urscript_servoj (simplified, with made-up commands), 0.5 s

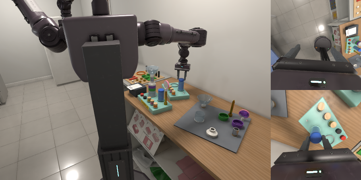R joints 56 73 -69 68 -75 -4 -62, 438 -551 147, 0 0 -100, 57 82 0, 42. L joints -30 146 44 95 -84 46 133, 483 251 507, 0 0 -100, 0 -100 0, 110. Torso joints 898. Base. Camera -729 -56 662, 89 -9 -44, -12 -99 -5
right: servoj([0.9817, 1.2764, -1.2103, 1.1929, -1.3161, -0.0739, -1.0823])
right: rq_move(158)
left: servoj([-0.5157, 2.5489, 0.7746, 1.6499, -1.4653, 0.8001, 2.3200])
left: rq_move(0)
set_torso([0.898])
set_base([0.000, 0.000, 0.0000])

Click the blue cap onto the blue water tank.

right: servoj([0.9627, 1.2607, -1.2178, 1.1683, -1.2870, -0.0705, -1.0939])
right: rq_move(180)
left: servoj([-0.5177, 2.5525, 0.7755, 1.6470, -1.4650, 0.8012, 2.3207])
set_base([0.000, 0.000, -0.0002])
